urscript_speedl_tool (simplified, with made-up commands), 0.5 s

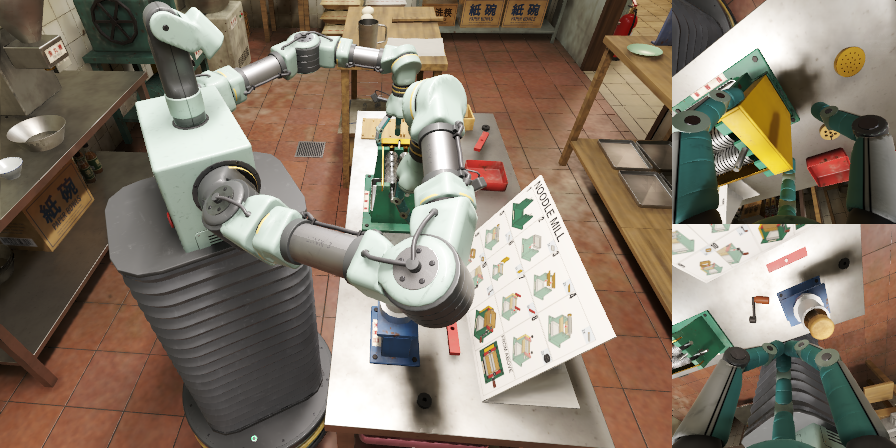R 139 541 573, 0 100 0, -83 0 -55, 0, tips 0 -8 146, 6 5 146, -7 4 146. L 175 706 1118, 0 100 -3, 8 3 100, 95, tips 0 43 147, 57 -24 147, -58 -24 147. Base. Camera 853, -2 69 72, 100 3 0

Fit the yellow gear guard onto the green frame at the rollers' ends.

right: speedl(in_tool([0.000, 0.000, 0.000, 0.00, 0.00, 0.00]), a=5)
right: rq_move(255)
right: set_thumb([0.000, 0.000, 0.000])
right: set_index([0.000, 0.000, 0.000])
right: set_middle([0.000, 0.000, 0.000])
left: speedl(in_tool([0.000, 0.001, 0.003, 0.00, 0.00, 0.00]), a=5)
left: rq_move(111)
left: set_thumb([0.000, 0.009, 0.001])
left: set_index([0.013, 0.002, 0.001])
left: set_middle([-0.012, 0.003, 0.001])
set_base([0.000, 0.000, 0.000])
